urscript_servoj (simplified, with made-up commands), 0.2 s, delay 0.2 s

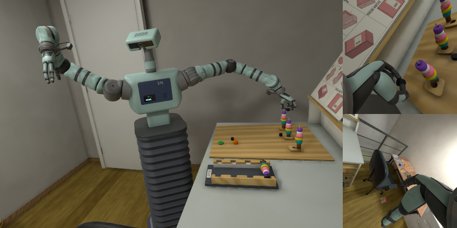R joints 39 127 -9 101 149 -92 43, 337 -420 513, 0 0 -100, 100 0 0, 81, tips 13 -10 103, 18 89 104, 3 90 105. L joints -62 86 27 69 129 -31 -9, 168 785 117, 0 0 -100, -80 -60 0, 6, tips 15 -25 90, 15 -51 91, 5 -36 55. Torso joints 398. Base. Camera 1279 -112 565, -95 15 -29, 19 97 -13
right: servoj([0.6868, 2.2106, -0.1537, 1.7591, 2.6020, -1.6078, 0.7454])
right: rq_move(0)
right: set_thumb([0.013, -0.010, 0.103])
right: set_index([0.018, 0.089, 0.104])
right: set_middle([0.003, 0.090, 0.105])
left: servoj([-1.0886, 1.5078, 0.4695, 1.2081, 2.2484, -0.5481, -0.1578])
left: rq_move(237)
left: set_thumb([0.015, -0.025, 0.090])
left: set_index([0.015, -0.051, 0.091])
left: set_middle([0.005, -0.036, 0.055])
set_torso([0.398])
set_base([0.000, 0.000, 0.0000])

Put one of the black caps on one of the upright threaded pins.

right: servoj([0.6884, 2.2088, -0.1549, 1.7616, 2.5995, -1.6057, 0.7470])
left: servoj([-1.1366, 1.3630, 0.8237, 1.5059, 1.7433, -0.8142, 0.4215])
left: rq_move(255)
left: set_thumb([0.015, -0.030, 0.088])
left: set_index([0.016, -0.045, 0.089])
left: set_middle([0.005, -0.037, 0.053])
set_torso([0.399])
set_base([0.000, 0.000, -0.0002])
